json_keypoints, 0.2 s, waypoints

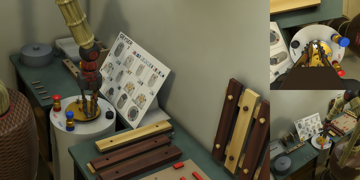R 427 5 76, 0 0 -100, -100 2 0, 18. Base. Camera 5 -1181 986, 40 75 -54, 90 -43 7
{"arm": {"points": [427.3, 5.4, 195.8, 446.3, 4.3, 75.8, 408.0, 5.2, 75.9]}, "base": [0.0, 0.0, 0.000]}

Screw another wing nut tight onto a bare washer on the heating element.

{"arm": {"points": [426.9, 5.8, 195.4, 442.4, -4.7, 75.3, 410.1, 15.3, 75.4]}, "base": [0.1, 0.0, 0.000]}
